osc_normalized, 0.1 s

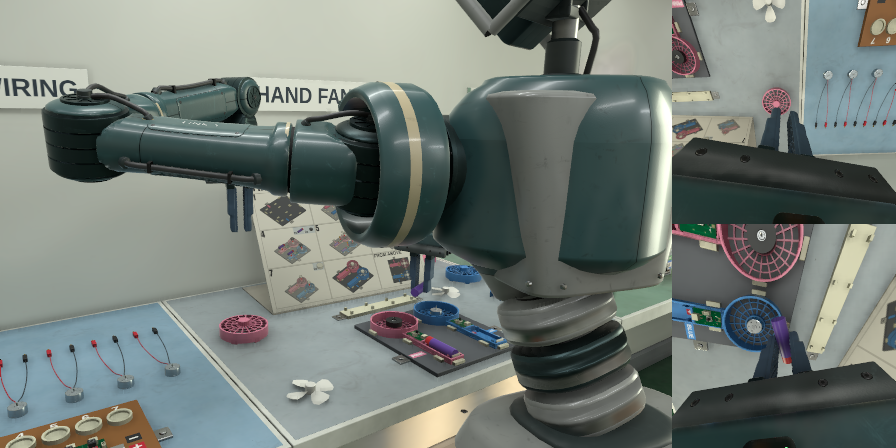R 452 -54 64, 1 1 -100, 77 64 2, 17. L 380 328 232, 1 0 -100, 0 100 0, 12. Base. Camera -486 440 417, 93 -30 -21, -31 -95 1

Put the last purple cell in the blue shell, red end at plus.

[-0.082, -0.026, 0.002, 0.005, 0.010, 0.179, 0.77, 0.000, 0.000, 0.000, 0.000, 0.000, 0.000, 0.79, 0.000, 0.000, 0.000]
